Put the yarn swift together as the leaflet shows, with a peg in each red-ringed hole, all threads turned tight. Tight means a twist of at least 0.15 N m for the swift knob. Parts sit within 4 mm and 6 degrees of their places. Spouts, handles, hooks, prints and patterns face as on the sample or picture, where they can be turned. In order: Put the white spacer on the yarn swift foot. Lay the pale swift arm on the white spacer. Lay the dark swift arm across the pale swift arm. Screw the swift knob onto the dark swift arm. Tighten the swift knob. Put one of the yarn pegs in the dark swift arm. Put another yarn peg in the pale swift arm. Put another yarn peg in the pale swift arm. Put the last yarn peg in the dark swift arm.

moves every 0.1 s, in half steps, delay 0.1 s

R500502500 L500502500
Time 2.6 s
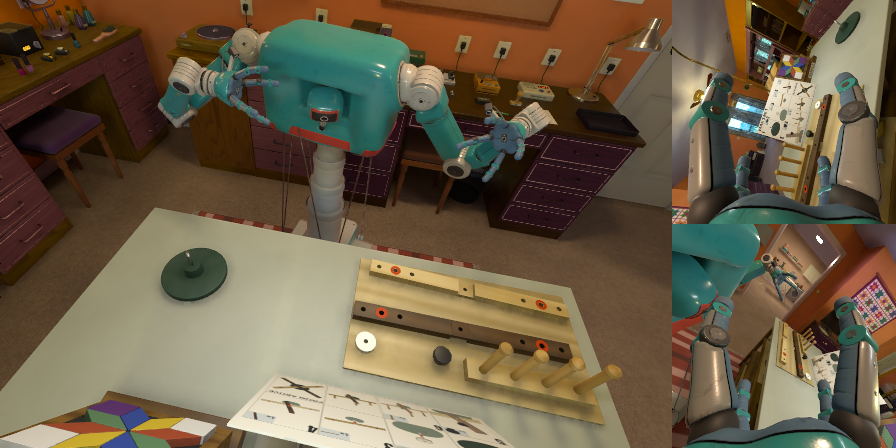C546 R458601451597507477476508403126t500427623i572500623m500572623r428500623e375647507 L595606415425507434440535572126t500573623i573500623m500427623r427500623e617664486

B500500496
B500500486
B500500471
R500502503 B500499457
R498502501 L497502500 B500499446
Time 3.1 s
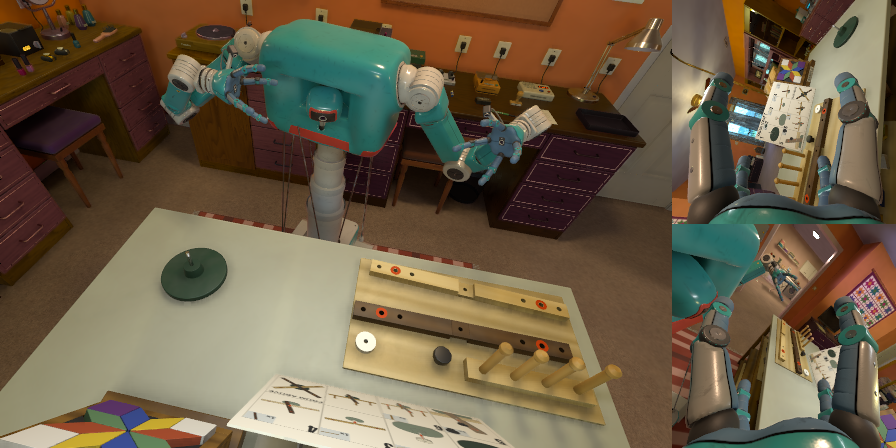C546 R455601454595507470470508405126t500427623i572500623m500572623r428500623e375647516 L588606409421507439445535576126t500573623i573500623m500427623r427500623e615664478

B500498435
B500497428
B500496425
R498504501 L499502498 B500495424
B500493426
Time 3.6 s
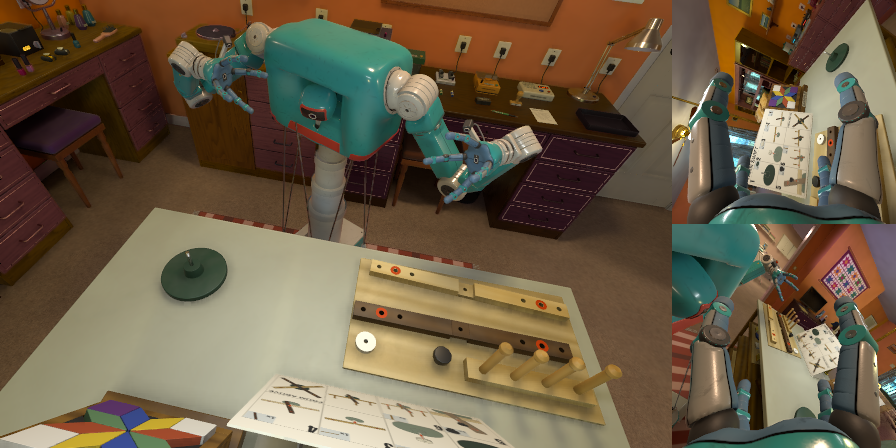C546 R443601466586507449449508414126t500427623i572500623m500572623r428500623e379647541 L563606392409507459463535586126t500573623i573500623m500427623r427500623e607664456

B500492431
B500491439
B501489448
B501488459
R499502498 L500502500 B501487474
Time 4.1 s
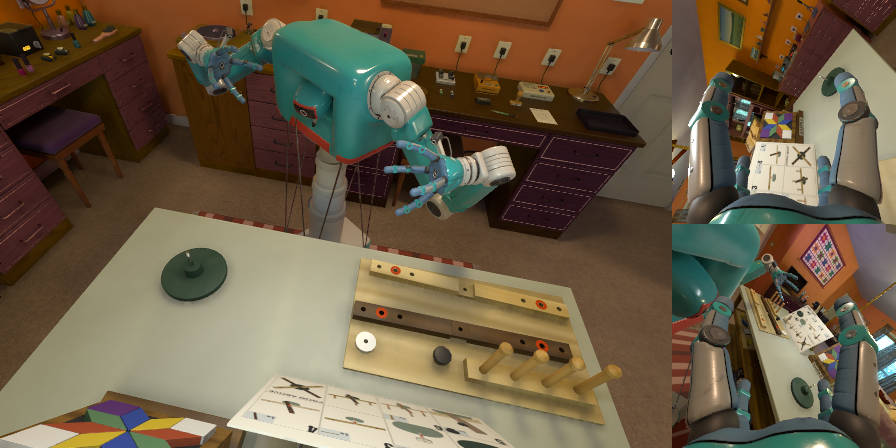C546 R435602481572507431431508428126t500427623i572500623m500572623r428500623e392647571 L534606381402507481484535592126t500573623i573500623m500427623r427500623e589664431

hold
R503500498 L506502501 B506486506
L504502502 B515486523
R496504498 L497504500 B523487550
L498504497 B530489575
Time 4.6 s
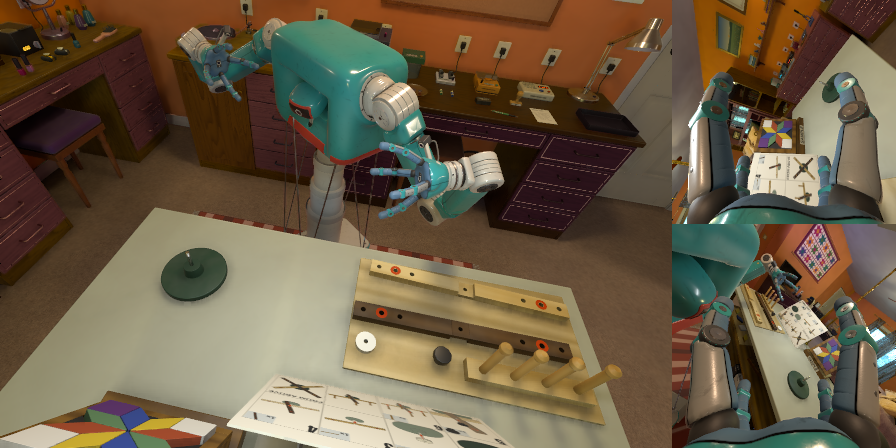C546 R431601479570507429429508430126t500427623i572500623m500572623r428500623e391647573 L529606378402507483486535592126t500573623i573500623m500427623r427500623e584664426

R502502499 B536490589
L503502500 B540493596
R499504496 B542494599
B541496599
L501502502 B538498591
